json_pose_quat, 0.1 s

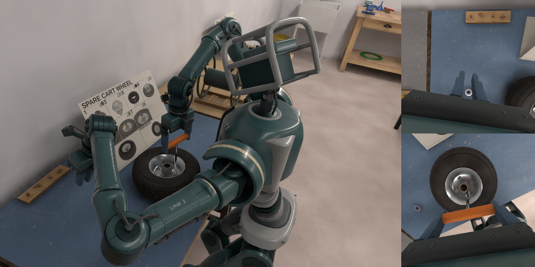R 288 54 210, 0 0 -100, -28 -96 0, 100. L 445 335 192, 32 9 -94, -16 -98 -14, 17. Base. Camera -83 836 844, 29 -78 -56, -91 -40 10
{"right": {"position": [0.288, 0.054, 0.210], "rotation": [0.002, 0.990, -0.141, -0.001], "gripper": 0.100}, "left": {"position": [0.445, 0.335, 0.192], "rotation": [0.059, -0.982, 0.089, -0.157], "gripper": 0.017}, "base": [0.000, 0.000, 0.000]}

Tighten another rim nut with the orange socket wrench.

{"right": {"position": [0.288, 0.055, 0.209], "rotation": [0.002, 0.991, -0.137, -0.001], "gripper": 0.110}}
